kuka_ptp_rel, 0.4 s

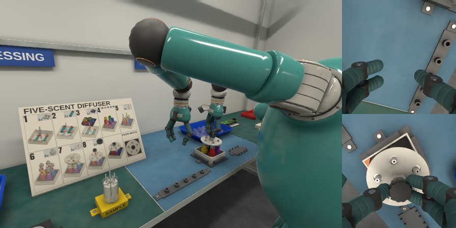R joints 101 25 -84 103 -90 80 -55, 353 55 131, 5 -2 -100, 89 -46 5, 19, tips 0 -19 145, 12 18 145, -12 17 146. L joints 99 75 -99 121 -85 68 -101, 383 240 131, 0 0 -100, -96 -27 0, 39, tips 0 29 145, 12 -28 146, -12 -28 146. Torso joints 485. Base. Camera -100 679 436, 75 -60 -28, -62 -79 5

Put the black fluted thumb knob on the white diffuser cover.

R: PTP_REL {A1 0.02, A2 -1.27, A3 0.16, A4 -3.25, A5 2.64, A6 1.62, A7 46.37}
R: GRIP(4.4)
L: GRIP(39.1)
